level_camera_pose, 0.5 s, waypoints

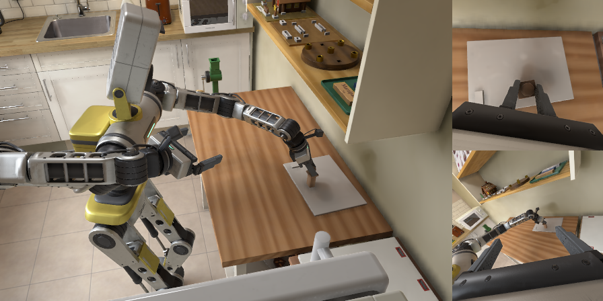R -76 562 738, 61 30 74, 71 20 -67, 110. L 306 945 1080, 49 87 -3, -6 0 -100, 31. Base. Camera 1854, -1 62 79, 100 2 0
R481640435561530574571520433110 L577736520549587497494500400031 B500500500

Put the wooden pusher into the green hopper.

L577736520550587497494500400031
